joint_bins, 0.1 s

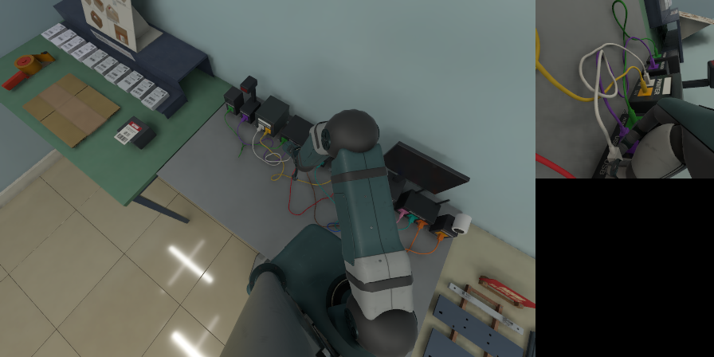R joints -57 65 103 -34 -49, 393 478 47, 55 1 -83, -7 100 -4, 2, tips 15 34 124, 17 58 126, 7 45 62. Torso joints 778. Base. Head 48 69. Camera -22 215 903, 24 27 -93, 74 -67 0

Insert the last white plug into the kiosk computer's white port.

128 128 128 128 128 0 128 128 128 128 128 128 128 128 128 128 128 128 128 128 128
